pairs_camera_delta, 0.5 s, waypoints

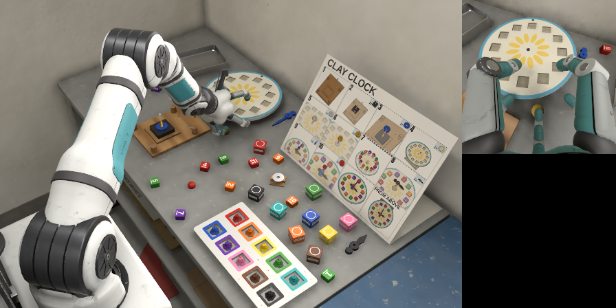R 0 -130 1585, 40 4 92, 25 96 -15, 100, tips 0 -59 147, 56 -18 146, 35 47 146, -34 46 146, -55 -18 146. Base. Camera 1838, -3 -73 -69

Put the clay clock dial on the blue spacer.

position x=+9 y=+14 z=-13 rotation rx=+0.0 ry=+0.1 rz=+0.0 grip=+4 thumb thumb_x=+0 thumb_y=+0 thumb_z=-1 index index_x=+0 index_y=+0 index_z=+0 middle middle_x=+0 middle_y=+0 middle_z=+0 ring ring_x=-2 ring_y=+6 ring_z=+1 little little_x=+0 little_y=+0 little_z=+0 | base forward=+0 left=+0 turn_left=+0.0
